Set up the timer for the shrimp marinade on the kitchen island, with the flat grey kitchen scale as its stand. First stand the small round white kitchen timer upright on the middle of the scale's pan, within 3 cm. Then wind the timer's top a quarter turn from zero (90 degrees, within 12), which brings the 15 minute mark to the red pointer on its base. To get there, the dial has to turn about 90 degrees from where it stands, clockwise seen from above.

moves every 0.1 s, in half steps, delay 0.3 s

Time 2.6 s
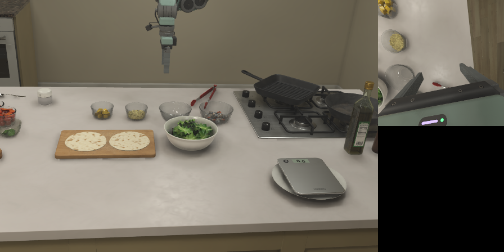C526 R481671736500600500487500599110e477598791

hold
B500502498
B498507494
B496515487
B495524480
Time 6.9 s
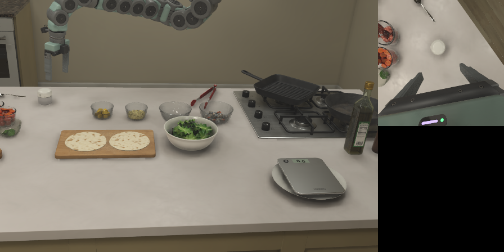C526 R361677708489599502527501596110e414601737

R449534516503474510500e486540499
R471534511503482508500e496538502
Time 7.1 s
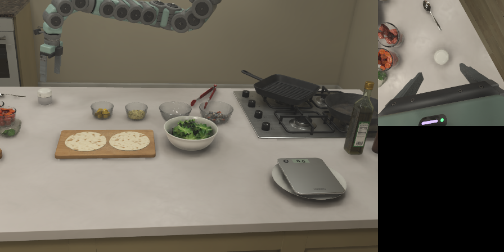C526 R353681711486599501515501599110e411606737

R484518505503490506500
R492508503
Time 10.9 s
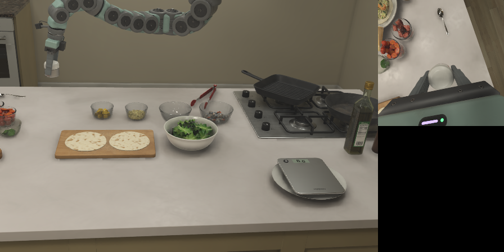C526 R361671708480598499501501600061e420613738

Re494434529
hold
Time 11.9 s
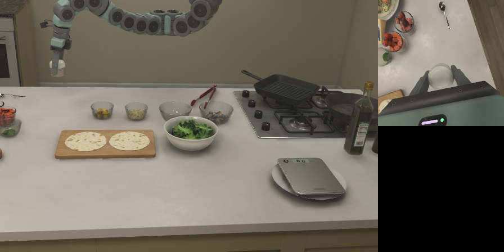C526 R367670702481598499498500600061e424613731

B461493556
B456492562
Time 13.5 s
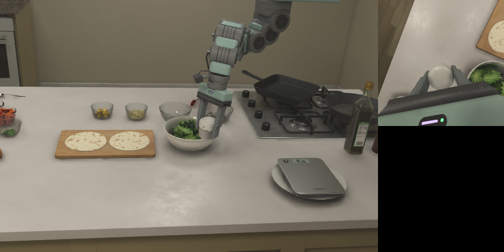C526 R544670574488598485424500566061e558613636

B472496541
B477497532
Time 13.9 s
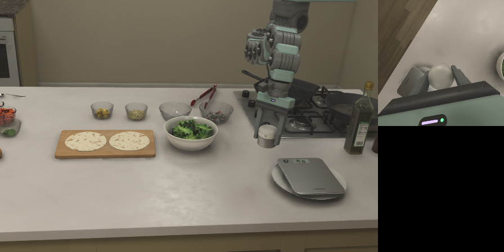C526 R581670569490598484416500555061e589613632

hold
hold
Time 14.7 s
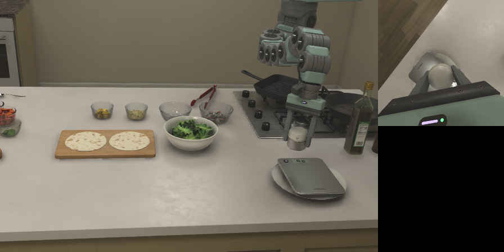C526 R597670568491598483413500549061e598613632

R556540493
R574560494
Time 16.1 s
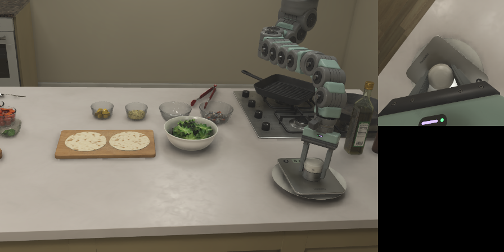C526 R613697566490598482413500549061e607620632

hold
hold
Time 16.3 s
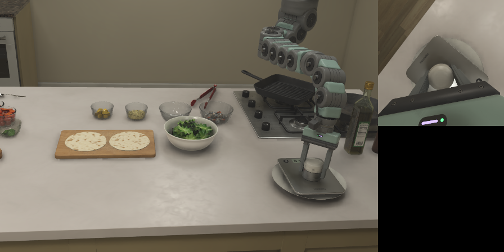C526 R613697566490598483413500549061e607620632

hold
R502498498
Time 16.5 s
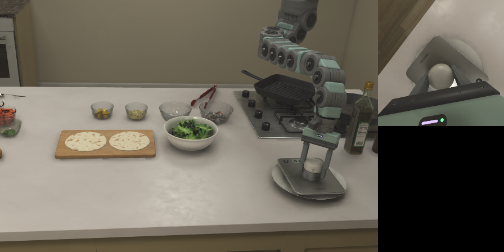C526 R613697566490598483413500550061e606621632

hold
R502490500506500497500
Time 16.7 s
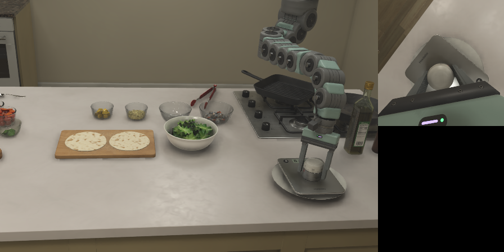C526 R613699566491598483413500550077e606621632

R502478504515500493500
R503466506521500490500
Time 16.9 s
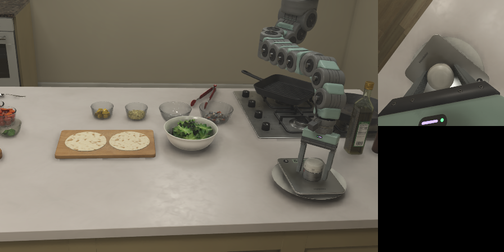C526 R613698566491598483413501549077e606621632

R503462508523500488500e498446454
R504468506517500490500
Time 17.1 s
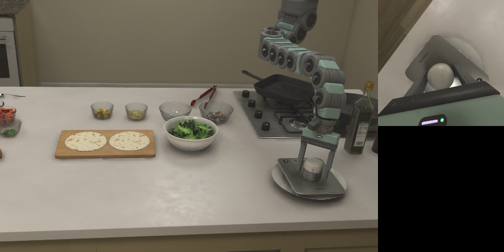C526 R614697566493599486413501549077e607620629

R502480502510500495500
hold
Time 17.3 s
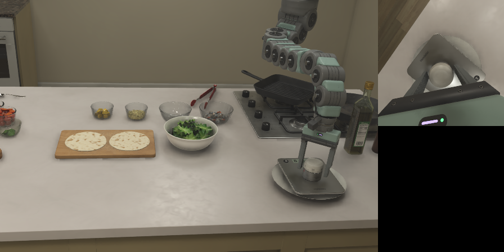C526 R614693567498600496413500549077e606616624

hold
hold
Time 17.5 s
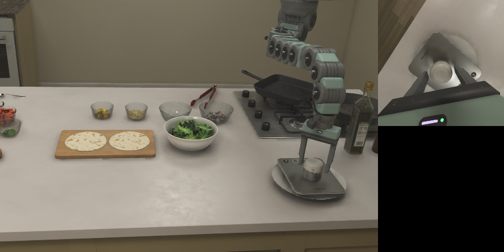C526 R614690567500600499413500549077e606612622

hold
hold
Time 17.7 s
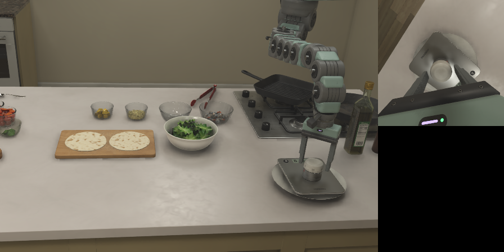C526 R615690568500600500413500549077e607612622

R498502500
hold
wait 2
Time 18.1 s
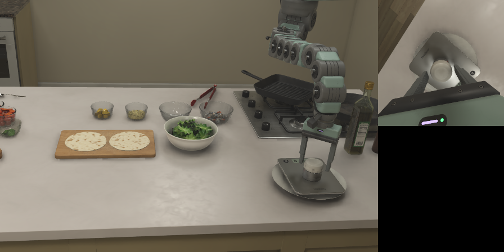C526 R615690567500600500413500549077e607612622

R500500500500500500467
hold
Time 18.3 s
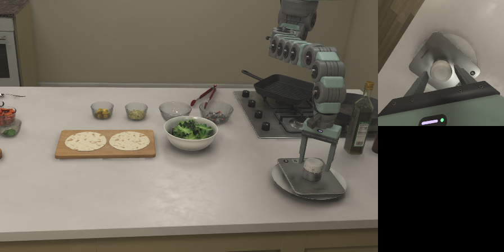C526 R614690568500600500413500549077e606612622

hold
hold
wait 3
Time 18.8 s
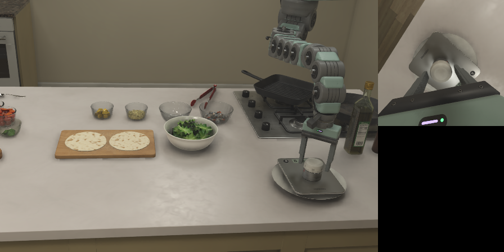C526 R614690568500600500413500549072e606612622

hold
R500504500
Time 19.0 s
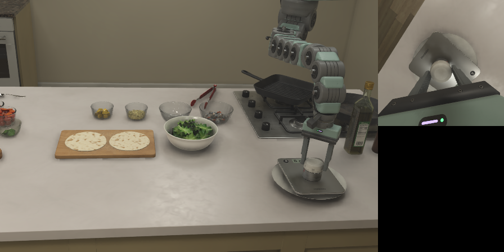C526 R614690568500600500413500549061e606612622

R500512504
R498516504500512500500
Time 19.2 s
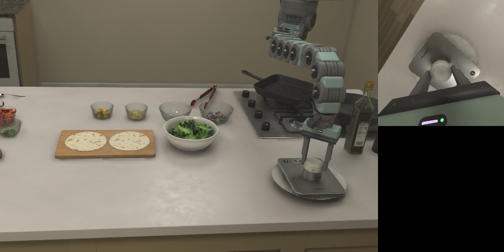C526 R614690568500600500413500549061e606612622

R499518506500534500500
R499518506500556500500
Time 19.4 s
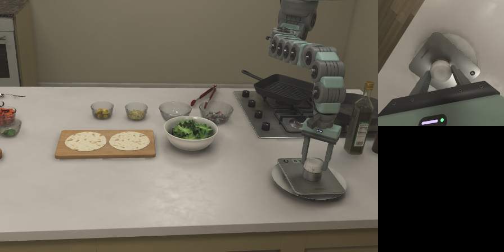C526 R614690568500600500413500549061e606612622

R499518506500572500500
R499518506500578500500
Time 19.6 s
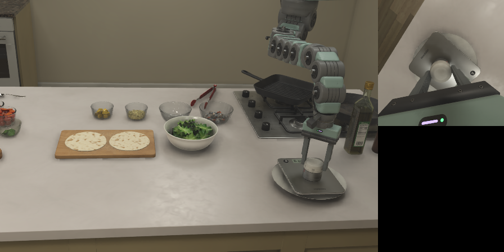C526 R614690568500600500416500554061e606613622

R499516506500576500500
R499516506502572500500
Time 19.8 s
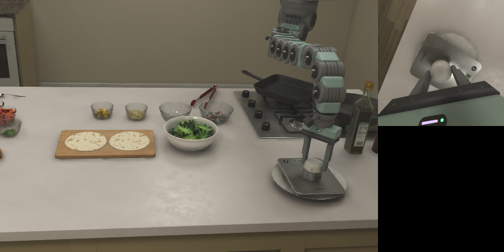C526 R614690567500600499435501576061e606614622

R499516506502576500500
R499516508502582500500
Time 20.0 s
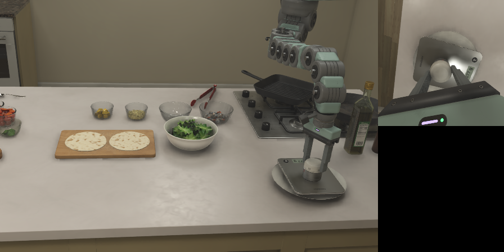C526 R614690567500600499453501588061e607616622

R499516508500586500500
R499516508500584500500
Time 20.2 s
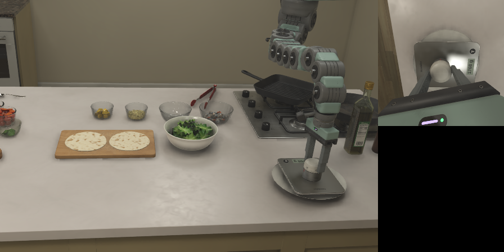C526 R614690567500600499484501599061e607618622

R501516506500574500500
R501516506500558500500
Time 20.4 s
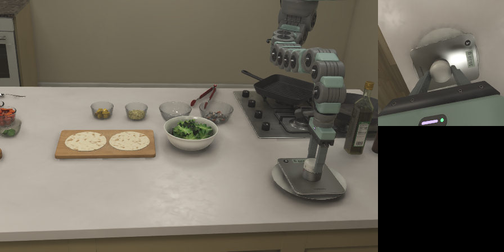C526 R614690568500600499514501599061e608621622

R501516506500534500500
Re464394503
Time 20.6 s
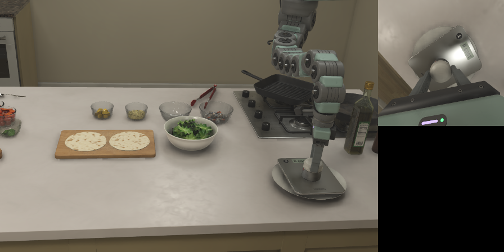C526 R614690568500600499540501592061e610624622

R501516506502504500500
Re460390503
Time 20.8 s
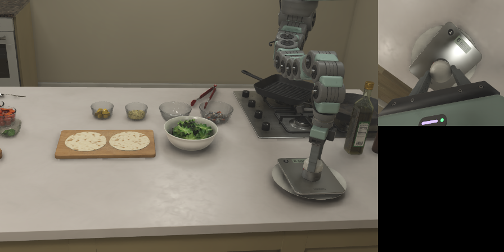C526 R614690568500600499551501586061e611625622

Re460390505
Re460390505
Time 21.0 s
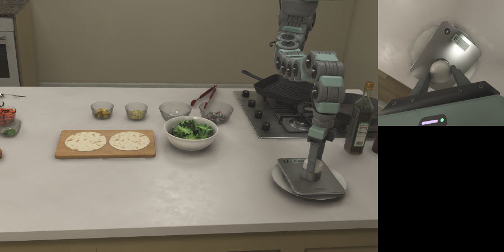C526 R614690568500600499553501585061e611625622

Re460390505
Re460390505
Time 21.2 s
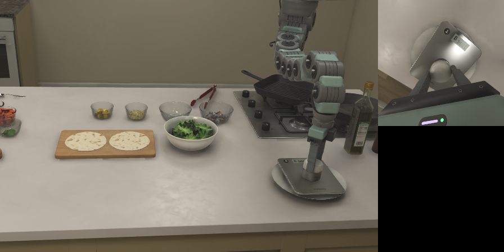C526 R614690568500600499554501584061e611625622

hold
hold
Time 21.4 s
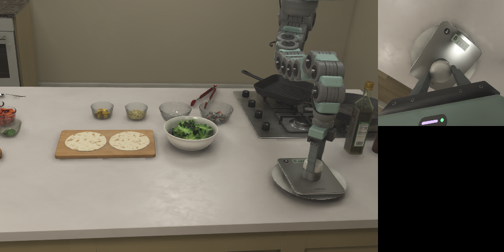C526 R614690568500600499554501584061e611625622

R501516506500500500521
hold
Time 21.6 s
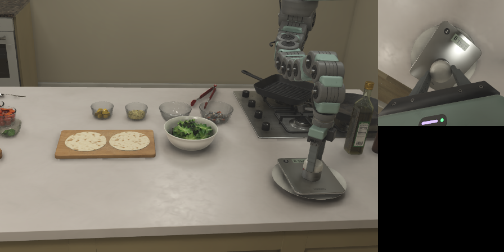C526 R614690568500600499554501584061e611625622

hold
hold
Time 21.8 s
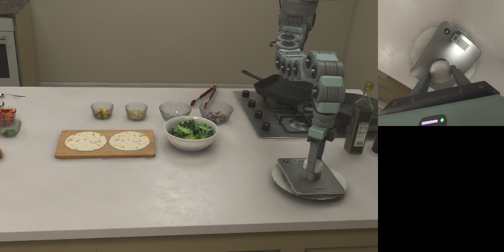C526 R614691568500600499554501584061e611625622

hold
hold
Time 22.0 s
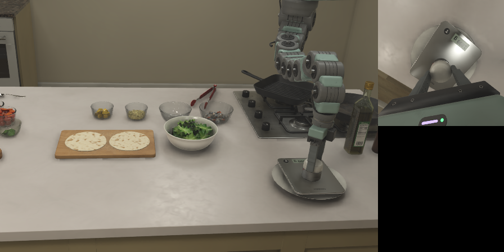C526 R614692568500600500554500584071e611626622

R502488500e490478499
R502468500e484454501
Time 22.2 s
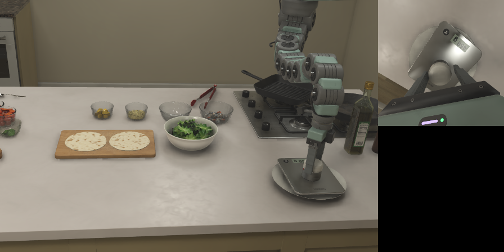C526 R614692568500600499554501584082e611627622

R498442500e478428502
R500424500
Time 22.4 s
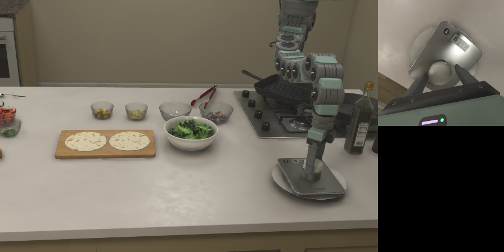C526 R614692568500600499554501584082e610625622

R498414500
R502412500
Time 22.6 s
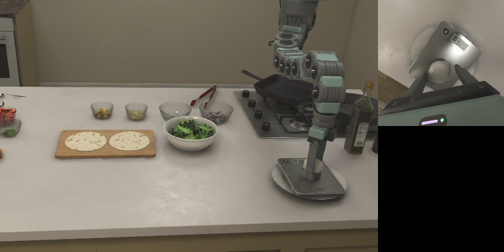C526 R614688568500600499554501584082e609618622

R500420502
R498422500502500500500e496392502
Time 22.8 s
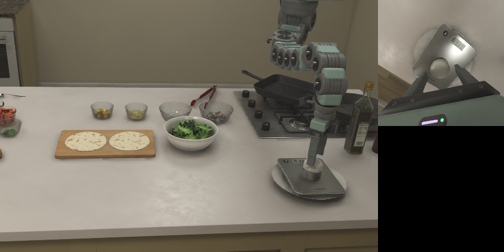C526 R614679568499600499554501584082e608611622

R502442500
R498470502
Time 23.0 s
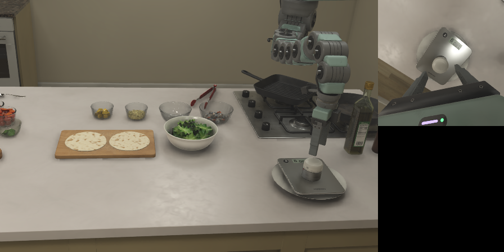C526 R614670568500600499554501584082e607603622

R502496502
hold
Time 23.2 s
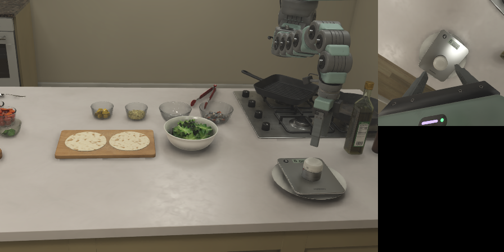C526 R614661568500600500554501584082e607592622

hold
hold
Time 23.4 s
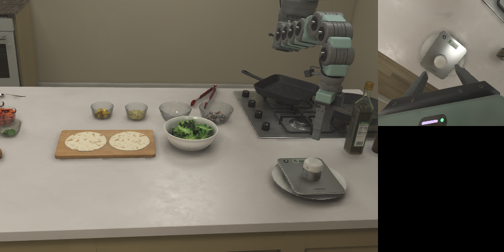C526 R614661569500600500554500584082e608592622

hold
hold
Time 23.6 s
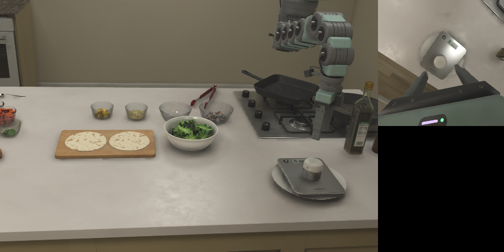C526 R614661568500600500554500584082e608592622

hold
hold
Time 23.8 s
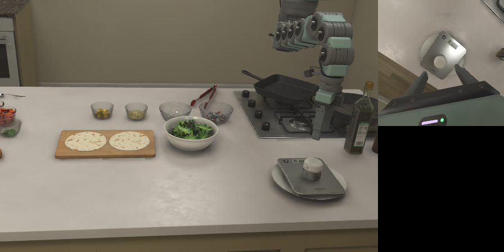C526 R614661568500600500554500584082e608592622

hold
hold
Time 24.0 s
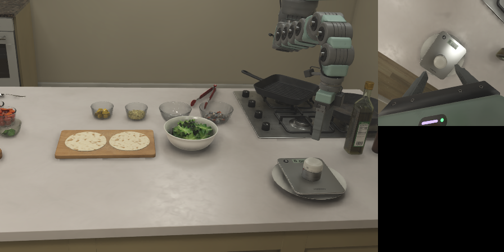C526 R614661568500600500554500584082e608592622

hold
hold
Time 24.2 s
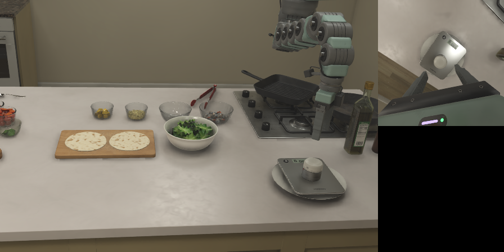C526 R614661568500600500554500584082e608592622

hold
hold
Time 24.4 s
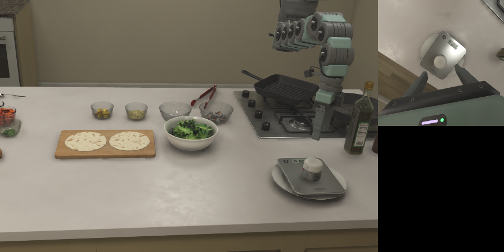C526 R614661568500600500554500584082e608592622

done
